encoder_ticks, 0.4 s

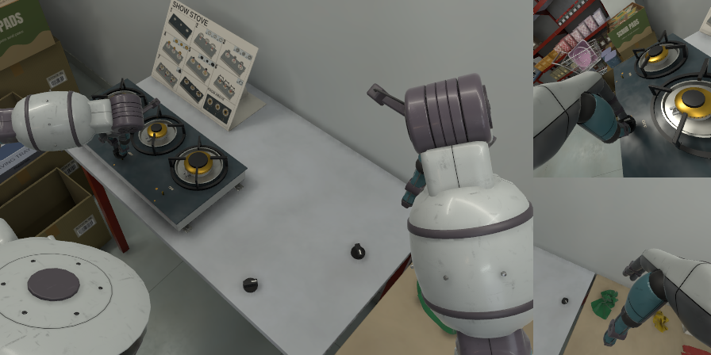R joints 136 36 -51 95 72 -115 48, 717 -171 582, 0 0 -100, 100 0 0, 119, tips 21 -14 152, 30 130 154, 6 130 155. L joints 119 97 -91 123 59 -113 128, 459 647 125, -1 3 -100, 28 -96 -3, 2, tips 21 -40 153, 25 -68 155, 9 -55 79. Torso joints 366. Base. Camera 188 -366 1183, 40 48 -78, 77 -63 1
3592,2460,1467,3126,2865,743,2596,119,21,-14,152,30,130,154,6,130,155,3404,3148,1016,3453,2719,763,3503,2,21,-40,153,25,-68,155,9,-55,79,366,0,0,2048

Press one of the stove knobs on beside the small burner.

3592,2460,1467,3126,2865,743,2596,119,21,-14,152,30,130,154,6,130,155,3394,3152,1010,3453,2714,785,3509,0,23,-53,149,27,-54,150,9,-55,79,366,0,0,2048
